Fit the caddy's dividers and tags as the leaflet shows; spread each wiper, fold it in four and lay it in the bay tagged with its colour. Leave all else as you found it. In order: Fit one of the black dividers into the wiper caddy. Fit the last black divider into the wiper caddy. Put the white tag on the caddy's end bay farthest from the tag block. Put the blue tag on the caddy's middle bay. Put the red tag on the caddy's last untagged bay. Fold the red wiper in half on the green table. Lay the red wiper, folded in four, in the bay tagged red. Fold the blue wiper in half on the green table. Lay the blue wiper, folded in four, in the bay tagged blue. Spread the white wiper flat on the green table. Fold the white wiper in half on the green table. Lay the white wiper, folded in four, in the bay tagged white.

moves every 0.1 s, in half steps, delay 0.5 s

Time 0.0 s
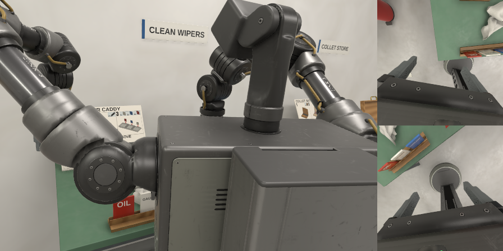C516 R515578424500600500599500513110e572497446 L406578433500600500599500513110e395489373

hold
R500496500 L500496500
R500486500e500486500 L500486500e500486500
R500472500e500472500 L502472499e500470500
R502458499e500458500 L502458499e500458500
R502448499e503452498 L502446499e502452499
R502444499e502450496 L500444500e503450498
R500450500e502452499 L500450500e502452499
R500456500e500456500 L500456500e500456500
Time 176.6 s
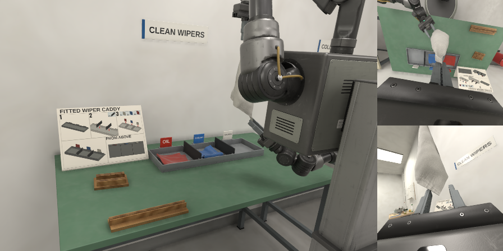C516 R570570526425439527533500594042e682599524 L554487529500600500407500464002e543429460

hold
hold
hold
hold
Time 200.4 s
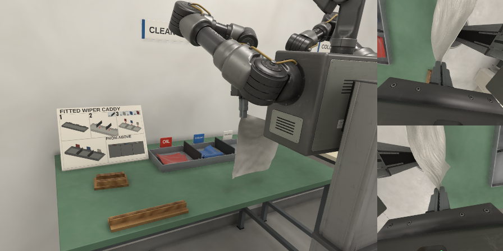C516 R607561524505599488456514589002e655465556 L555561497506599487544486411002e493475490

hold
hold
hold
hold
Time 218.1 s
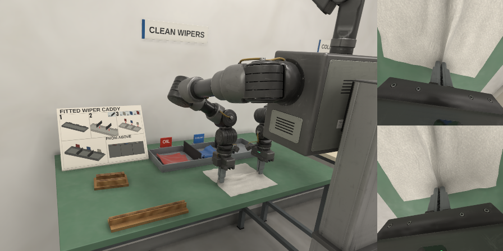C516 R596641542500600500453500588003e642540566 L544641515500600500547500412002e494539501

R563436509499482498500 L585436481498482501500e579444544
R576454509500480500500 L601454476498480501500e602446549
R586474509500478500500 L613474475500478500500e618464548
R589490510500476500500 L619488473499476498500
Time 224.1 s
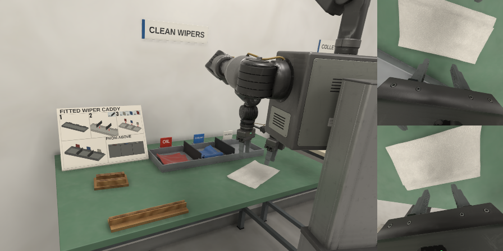C516 R603624533492599507567501574054e658534554 L578623556502600498433500426053e533514537

R498522504501500502512 L504522499501500502503
R493546510502500503500e504518499 L504546499502500503500e511546502
R491564511505500504500e506548491 L506566498e512568503
R491568514506500505500e508558487 L507570500502502503500e510576497
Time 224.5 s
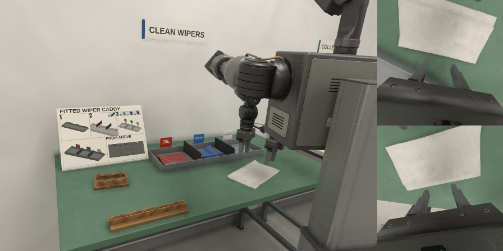C516 R602624533492599507567500574054e658534553 L577624556503600498433500426053e532514537

R494568509 L506568498e508574494
R497558507502500503500 L503558498e508560494
R500542500 L502542499e503542493
R499526498 L502526499e501530494
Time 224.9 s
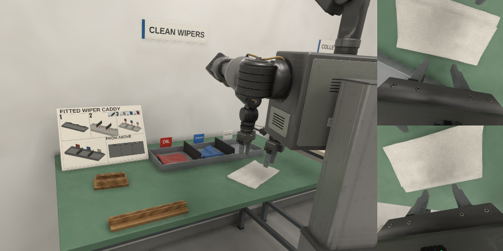C516 R602628534491599507567501574064e658536553 L578628556502600499433500426056e533518537

R499512498
hold
hold
R500508500500500500490 L498506501500500500490
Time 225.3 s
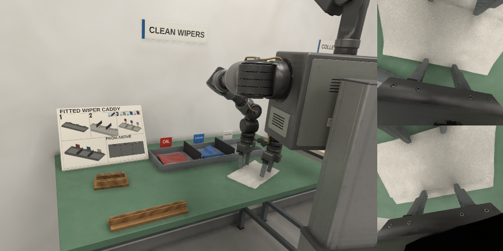C516 R600642536489599510567500574066e659547550 L579641556500600499433500426056e535532536

R502508499500500500490 L497504500500500500490
R502508499500500500490 L497504500500500500490
R501508502499500498490 L498506501500500500490
R501508502499500498490 L498504501501500502490
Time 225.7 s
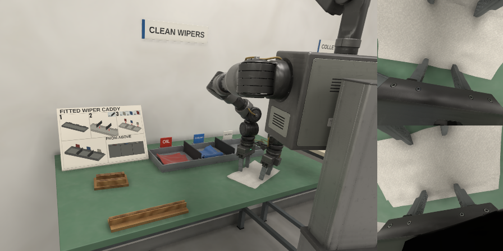C516 R600644536488599511567500574066e659548550 L579644556500600500433500426056e535536536

R503508500500500500490 L498504501501500502490
R503508500500500500490 L498506501500500500490
R503508500500500500490 L498506501498500501490
R502508499499500498490 L500504500498498501490
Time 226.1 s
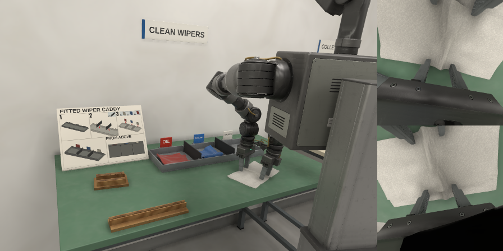C516 R600644536488599511567500574053e659549550 L579644555500600500433500426047e535536536

R503508500499500498490 L500504500500498500490
R503508500500500500490 L498506501500500500491
R501508502500500500490 L497506500500500500493
R502508499500500500490 L497504500500500500494
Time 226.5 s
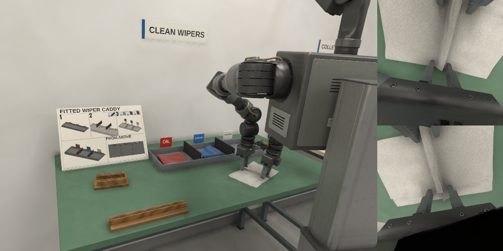C516 R600644536488599511567500574031e659549550 L579644556500600500432500426024e535536536

R503508500499500498494 L497504500500500500494
R503508500499500498494 L497506500498500501495
R503508500499500498495
hold
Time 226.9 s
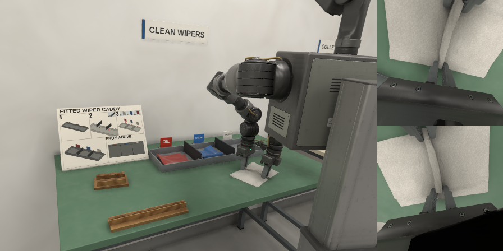C516 R600644536488599511567500574013e659549550 L579644556500600500433500426011e536536536

hold
L497506500500500500490
hold
L497504500
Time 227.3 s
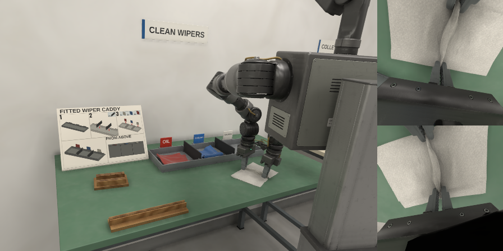C516 R600644536488599511567500574004e659549550 L579644556500600500433500426004e535536536

R503506500
R503502500 L498500501
R503492500 L498488501
R503482500 L498478501
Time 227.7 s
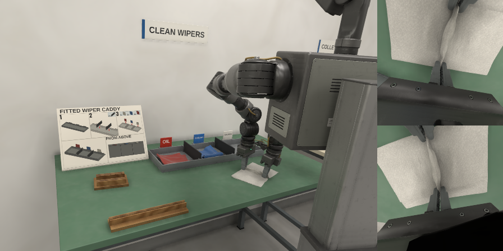C516 R600644536488599511567500574004e659549550 L579644556500600500433500426003e535536536

R502472499 L497470500
R500472497 L499472498
R500482497 L500482500
R500494500 L500494500
hold
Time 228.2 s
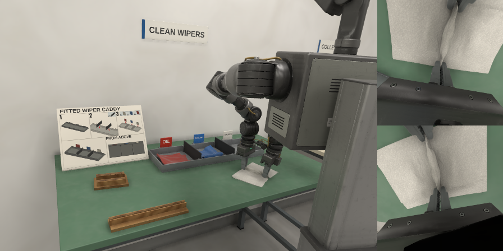C516 R600643536488599510567500574004e660548550 L579643556500600500433500426003e535536536

hold
hold
R501484502500498500500 L498484501500498500500
R504464505500496497500 L498466504499496498500
